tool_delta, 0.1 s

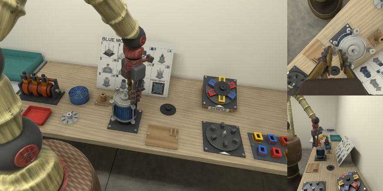R -21 609 674, 0 100 0, -65 0 76, 19. Base. Camera 1614, 3 66 75, 100 -4 0

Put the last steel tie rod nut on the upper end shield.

R499500504500500500495 B500500500
